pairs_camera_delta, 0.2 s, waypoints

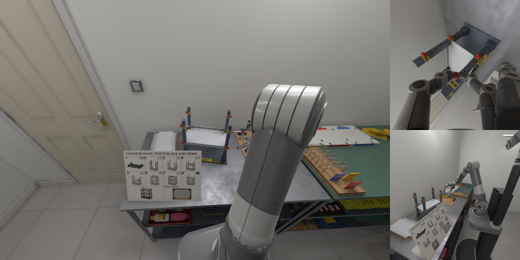R 288 11 782, -52 10 85, -9 98 -17, 9, tips 0 -16 175, 30 108 171, 0 16 177, -30 94 177. Base. Camera 805, 0 -77 -64

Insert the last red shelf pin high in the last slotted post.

position x=-3 y=+0 z=+0 rotation rx=-0.3 ry=-0.4 rz=+0.1 grip=-9 thumb thumb_x=+0 thumb_y=+19 thumb_z=-9 index index_x=+0 index_y=+1 index_z=-1 middle middle_x=+0 middle_y=-31 middle_z=-16 ring ring_x=+0 ring_y=+0 ring_z=+0 | base forward=+0 left=+0 turn_left=+0.0
